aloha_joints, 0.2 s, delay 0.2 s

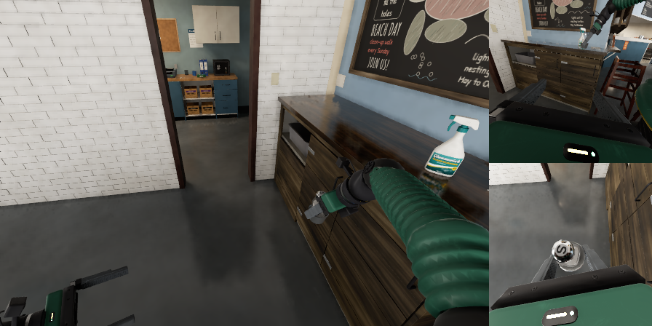R joints -4 14 -20 88 29 56 130, 595 -228 428, 48 21 -85, 41 -91 1, 57. L joints 73 27 17 121 58 89 23, 386 291 356, 51 -84 -19, -86 -49 -15, 110. Torso joints 643. Base. Head 0 31. Camera 123 1 894, 85 0 -52, 0 -100 0
[1.278, 0.471, 0.295, 2.115, 1.007, 1.557, 0.408, 1.00, -0.070, 0.243, -0.344, 1.537, 0.505, 0.975, 2.265, 0.52, 0.643, 0.000, 0.000, 0.000, -0.001, 0.549]

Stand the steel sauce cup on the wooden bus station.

[1.279, 0.469, 0.295, 2.118, 1.007, 1.557, 0.407, 1.00, -0.069, 0.240, -0.345, 1.539, 0.505, 0.976, 2.264, 0.47, 0.644, 0.131, -0.005, -0.019, -0.003, 0.551]
